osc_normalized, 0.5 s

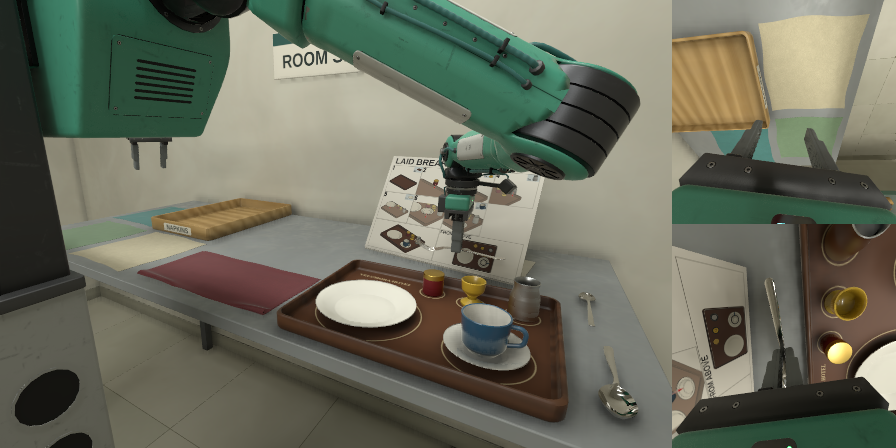R 528 -429 89, 1 -1 -100, -100 -6 -1, 6. L 370 433 243, 6 25 -97, -96 26 0, 62. Base. Camera -258 -571 335, 84 49 -25, 50 -86 0

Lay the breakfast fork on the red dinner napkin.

[-0.155, 0.518, 0.058, 0.007, -0.001, 0.496, 0.91, 0.000, 0.000, 0.000, 0.000, 0.000, 0.000, -0.13, 0.000, 0.000, 0.000]
